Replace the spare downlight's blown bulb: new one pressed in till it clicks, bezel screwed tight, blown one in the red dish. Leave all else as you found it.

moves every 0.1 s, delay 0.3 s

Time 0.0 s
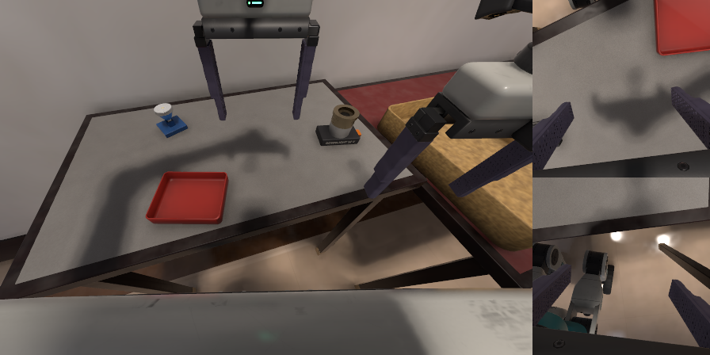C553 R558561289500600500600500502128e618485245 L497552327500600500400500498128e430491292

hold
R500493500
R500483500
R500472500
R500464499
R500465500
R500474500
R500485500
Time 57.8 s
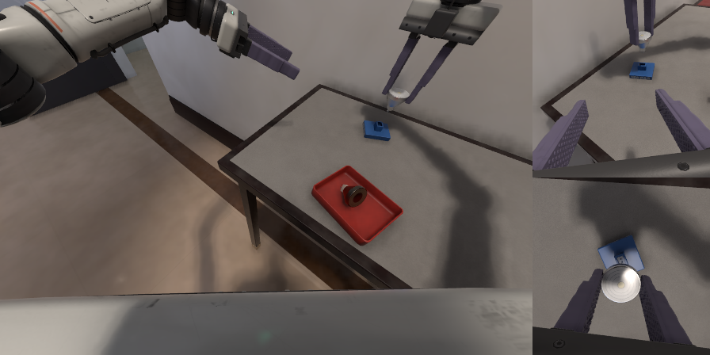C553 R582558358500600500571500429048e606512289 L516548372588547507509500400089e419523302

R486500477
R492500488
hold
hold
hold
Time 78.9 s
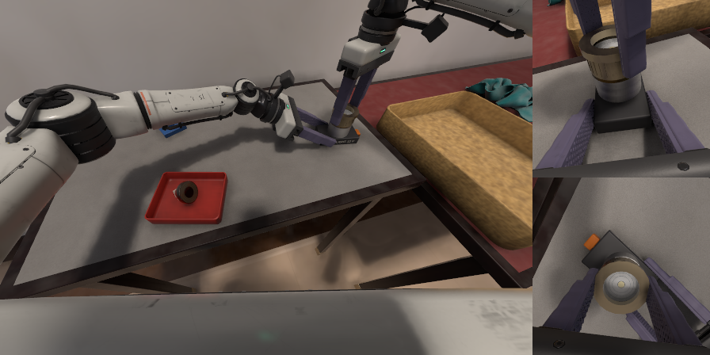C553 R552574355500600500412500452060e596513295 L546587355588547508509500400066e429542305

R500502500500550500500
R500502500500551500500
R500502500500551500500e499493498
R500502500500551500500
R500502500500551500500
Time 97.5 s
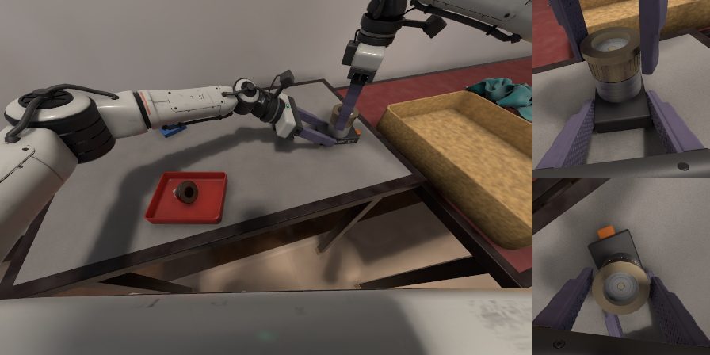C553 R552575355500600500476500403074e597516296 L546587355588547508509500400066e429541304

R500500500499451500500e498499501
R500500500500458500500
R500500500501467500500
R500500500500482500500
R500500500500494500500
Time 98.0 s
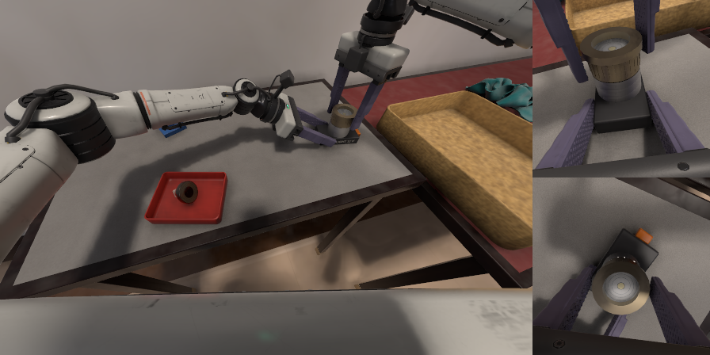C553 R552575355500600500564500423074e597517296 L546587355588547508509500400066e429541304

hold
R500500500500500500472
hold
hold
hold
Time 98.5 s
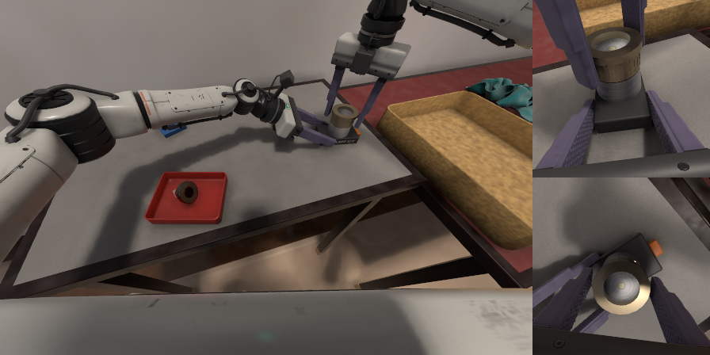C553 R551575355500600500581500441074e597518296 L546587355588547508509500400066e429541304

hold
hold
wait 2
R500500500500513500500
R500500500500527500500
R500500500500537500500
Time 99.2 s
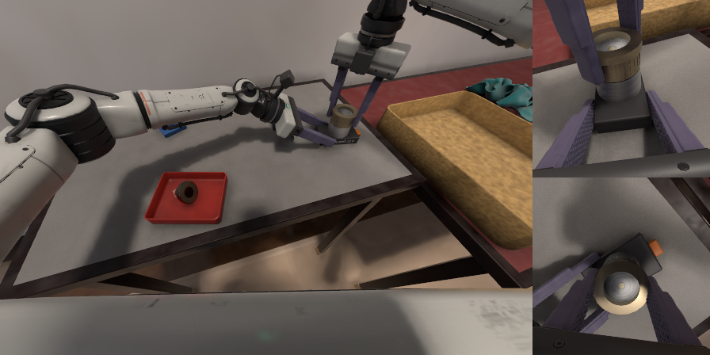C553 R551575355500600500580500441060e597518296 L546587355588547508509500400066e429541304

R500500500500544500500
R500500500500548500500
R500500500500549500500
R500500500500549500500e499494499
R500500500500549500500
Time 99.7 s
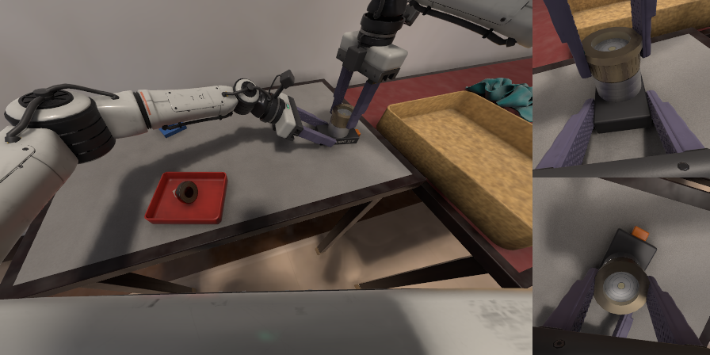C553 R551575355500600500522500402060e597517296 L546587355588547508509500400066e429541304

R500500500500549500500
R500501500500549500500
R500501499500549500500
R500501499500549500500
R500501500500549500500
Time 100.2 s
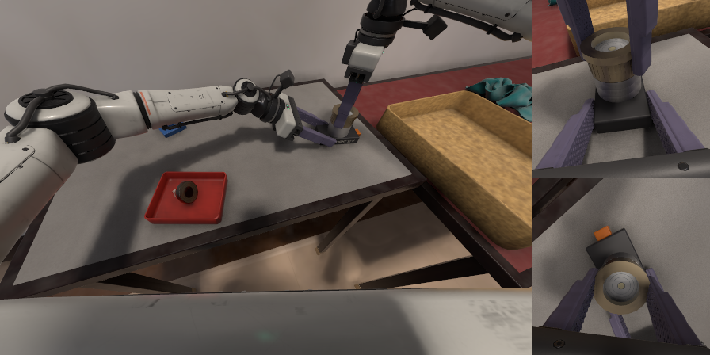C553 R551575355500600500435500424060e597515296 L546587355588547508509500400066e429541304

R500501500500549500500
R500501500500548500500e499494499
R500501500500548500500
R500501500500548500500
R500501500500547500500
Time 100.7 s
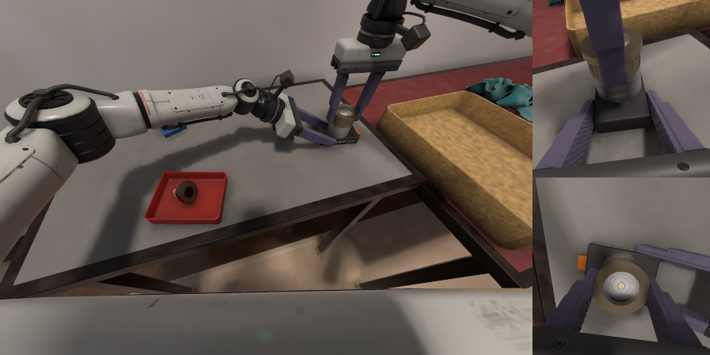C553 R552575355500600500400500506060e596513295 L546587355588547507508500400066e429541304

R500501500500541500500
R499501500500533500500
R499501500500527500500
R499501500500523500500
R499501500500521500500
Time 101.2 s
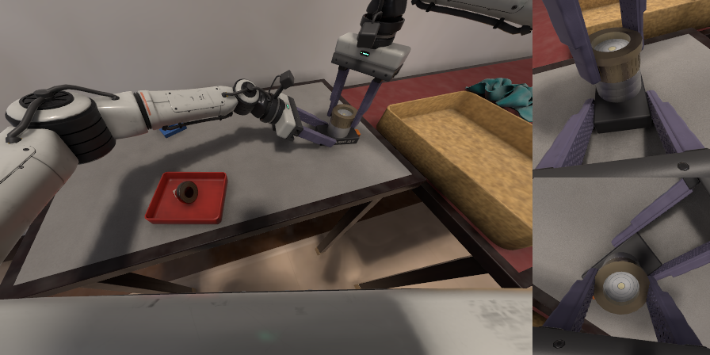C553 R552575355500600500435500576060e596512295 L546587355588547507509500400066e429542304

R499501500500520500500e499495498
R499501500500520500500
R499501500500521500500
R500501500500521500500
R500501500500520500500
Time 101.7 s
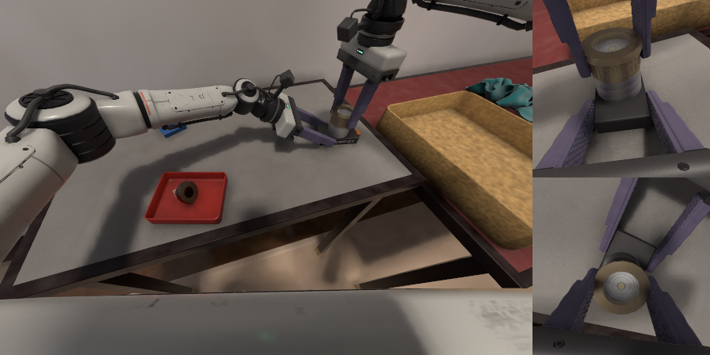C553 R552575355500600500471500596060e596510295 L546587355588547507508500400066e429541305

R500501500500515500500
R500500500500500500500 L500500500500500500500
R501500501500497500500
hold
hold
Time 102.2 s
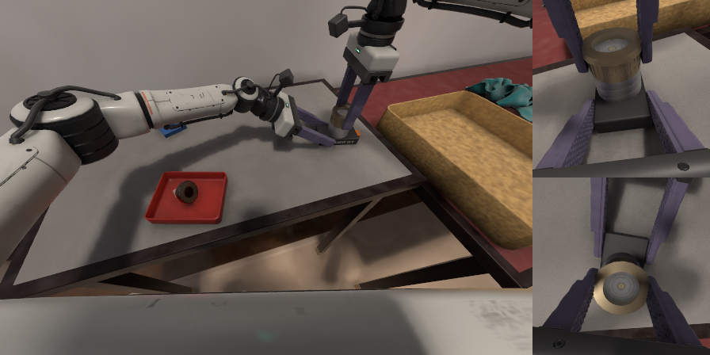C553 R552575355500600500493500600060e596509294 L546587355588547505506500400066e429542305

hold
R500500500500500500522 L500500500500500500523
hold
hold
hold
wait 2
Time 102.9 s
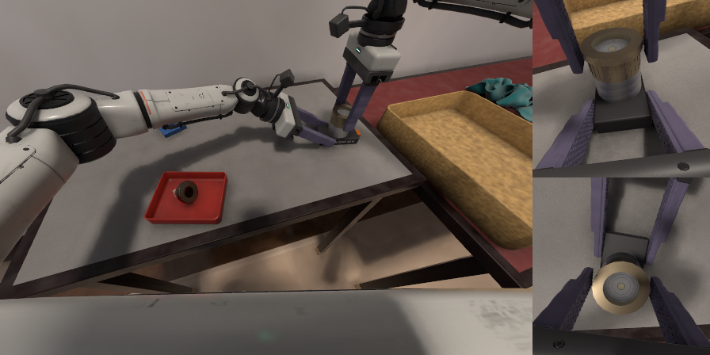C553 R552575355500600500491500600082e596509294 L546587355588547506507500400085e429542304

hold
R500495500 L494497500
R500487500 L485492499
R499477500 L476484498
R500469500 L470477497
R500467500 L469473497
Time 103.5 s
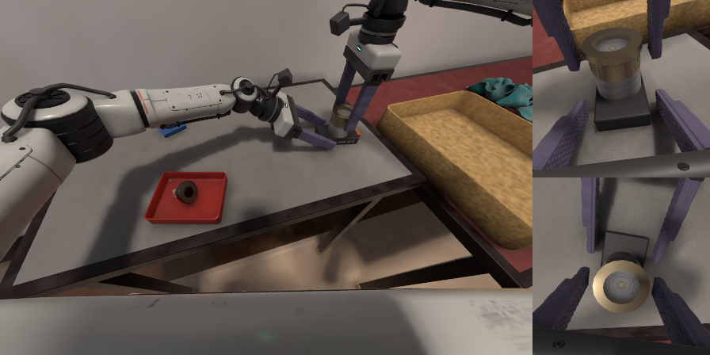C553 R551572355500600500491500600082e595508294 L543586354588547506507500400089e426540304

R500469500 L472471497
R500475500 L479475498
R500482500 L486481499
R500491500 L493490500
R500497500 L497497500
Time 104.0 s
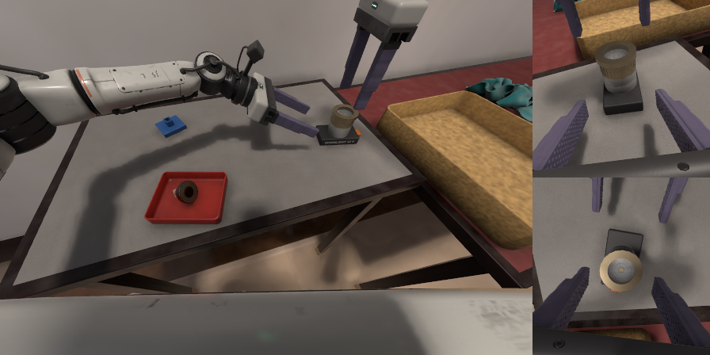C553 R552556355500600500491500600082e592502293 L528572353588547507508500400089e412532301

hold
hold
hold
hold
hold
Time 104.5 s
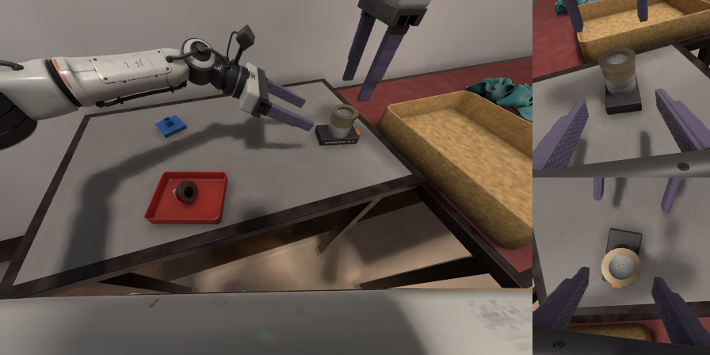C553 R551554355500600500491500600082e591501293 L526569353588547506507500400089e410531300

hold
hold
hold
hold
hold
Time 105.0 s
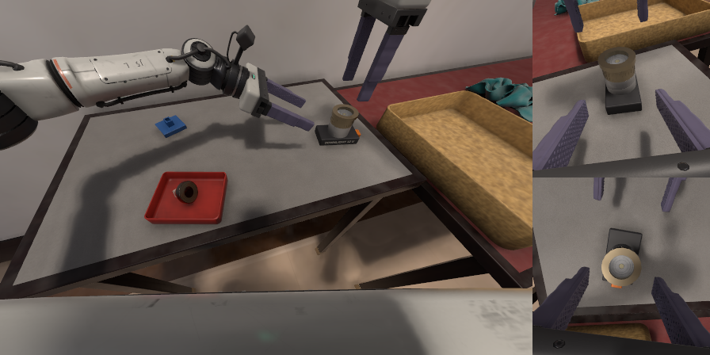C553 R551554355500600500491500600082e591501293 L526569353588547506507500400089e410531300

done
